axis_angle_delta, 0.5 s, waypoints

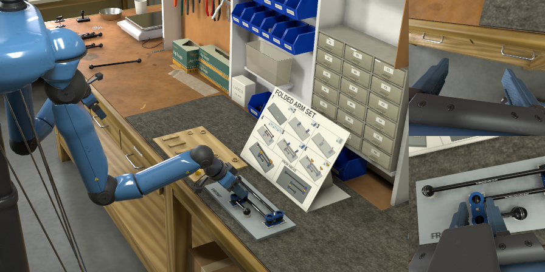R 580 -363 61, 63 -5 -78, -8 -100 0, 34. L 419 402 101, 51 29 -81, 0 -94 -33, 94. Base. Camera -434 -1686 1192, 48 73 -48, 83 -55 0

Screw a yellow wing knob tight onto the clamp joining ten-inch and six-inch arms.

right position: -1.3 3.0 2.8; rotation: 0.10 1.00 -0.01 5.1; gripper: 5.8
left position: -0.1 0.0 0.1
base: 0.0 0.0 0.0
